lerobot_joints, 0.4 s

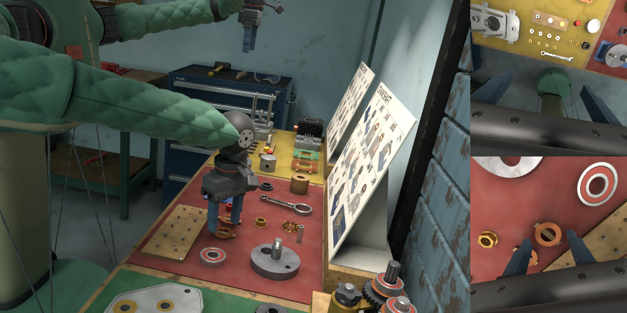R joints 98 62 -113 109 -92 73 -97, 718 -376 35, 0 0 -100, -58 -81 0, 57. L joints 108 54 -87 119 -72 100 -113, 635 224 362, 0 0 -100, 0 -100 0, 110. Torso joints 683. Base. Camera 847 -1135 475, -15 93 -35, 97 20 11
{"right_j1.pos": 97.6, "right_j2.pos": 61.5, "right_j3.pos": -113.0, "right_j4.pos": 109.3, "right_j5.pos": -92.4, "right_j6.pos": 73.1, "right_j7.pos": -97.0, "right_grip.pos": 51, "left_j1.pos": 107.8, "left_j2.pos": 54.4, "left_j3.pos": -86.9, "left_j4.pos": 119.4, "left_j5.pos": -72.5, "left_j6.pos": 100.0, "left_j7.pos": -113.1, "left_grip.pos": 100, "t1.pos": 683.2, "forward.pos": 0.0, "left.pos": 0.0, "turn_left.pos": 0.0}

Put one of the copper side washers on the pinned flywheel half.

{"right_j1.pos": 97.4, "right_j2.pos": 61.4, "right_j3.pos": -113.0, "right_j4.pos": 109.2, "right_j5.pos": -92.5, "right_j6.pos": 73.0, "right_j7.pos": -96.9, "right_grip.pos": 51, "left_j1.pos": 107.8, "left_j2.pos": 54.4, "left_j3.pos": -86.8, "left_j4.pos": 119.4, "left_j5.pos": -72.5, "left_j6.pos": 100.0, "left_j7.pos": -113.1, "left_grip.pos": 100, "t1.pos": 683.1, "forward.pos": 0.2, "left.pos": -0.1, "turn_left.pos": 0.0}
